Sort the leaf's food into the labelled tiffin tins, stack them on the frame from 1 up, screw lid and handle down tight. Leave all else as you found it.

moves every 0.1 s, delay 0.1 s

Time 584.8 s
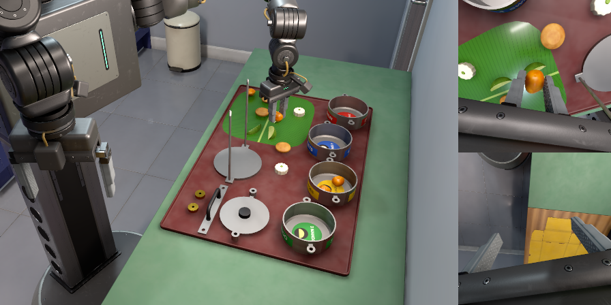C540 R440629379500600500600500502110e378546368 L542697521500600500419500442028e532609576

L532494452500498499500e520486449
L529493451500498500500e516489451
L526492450499498500500e513491450
L524493447499498499500
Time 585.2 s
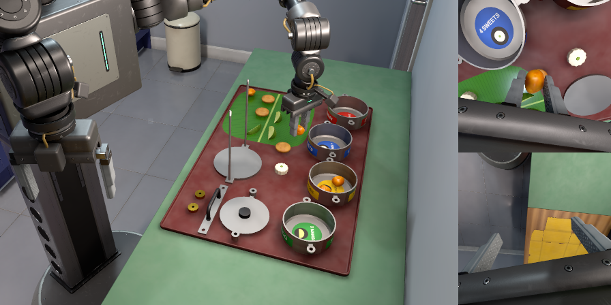C540 R440629378500600500600500502110e377546369 L554695500500600500421500439028e539604555

L522495447500498499500
L521497449500498500500
L519500453500498500500
L515504463500498499500
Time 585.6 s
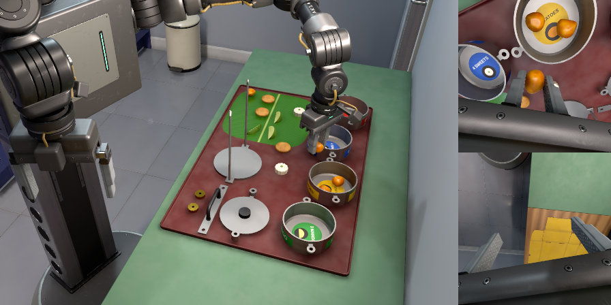C540 R440629378500600500600500502110e378546369 L563693479500600500422500437028e541604532

L509508479
L504509492
L501506499499499500500
hold
